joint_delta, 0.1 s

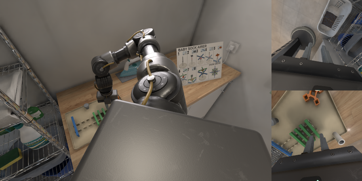R joints 67 76 -90 116 -72 -14 13, 350 -479 1008, 0 1 -100, -91 -41 0, 21. L joints 88 26 -114 128 -71 -16 69, 372 188 1025, 0 0 -100, 87 -50 0, 32. Torso joints 928. Head -74 46. Camera 72 -78 1625, 19 -67 -72, -96 -28 0

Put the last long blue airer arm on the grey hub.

R513389505450467488434500 L500500500500500500499500 E500500
